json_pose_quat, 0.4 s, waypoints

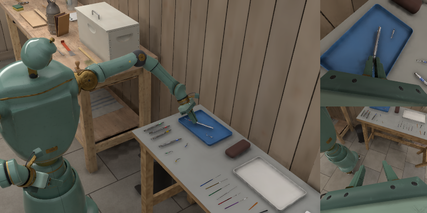R 607 -129 329, -22 64 -74, 84 51 18, 50. L 302 786 35, 52 25 -82, 44 -90 1, 8. Camera 1563 -346 1291, -67 47 -57, 56 83 2
{"right": {"position": [0.607, -0.129, 0.329], "rotation": [0.265, -0.430, -0.826, -0.249], "gripper": 0.050}, "left": {"position": [0.302, 0.786, 0.035], "rotation": [0.064, -0.928, -0.219, -0.296], "gripper": 0.008}}

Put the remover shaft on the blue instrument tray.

{"right": {"position": [0.606, -0.129, 0.329], "rotation": [0.266, -0.432, -0.825, -0.247]}, "left": {"position": [0.305, 0.788, 0.020], "rotation": [0.064, -0.927, -0.223, -0.293], "gripper": 0.000}}
